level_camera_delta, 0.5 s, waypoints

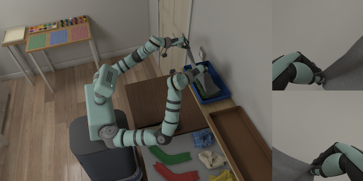R 274 856 830, 52 67 53, 71 -68 16, 0, tips 12 35 105, 19 40 105, 3 38 106. L 225 864 1029, 68 73 7, -71 68 -16, 0, tips 13 -37 105, 18 -44 106, 4 -37 104. Base. Camera 2262, -7 76 64, 100 9 0

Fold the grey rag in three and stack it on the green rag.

R498500499500500500501t503523489i497485492m502493495 L500500500500500500501t502477490i498518491m501504497 B500500500
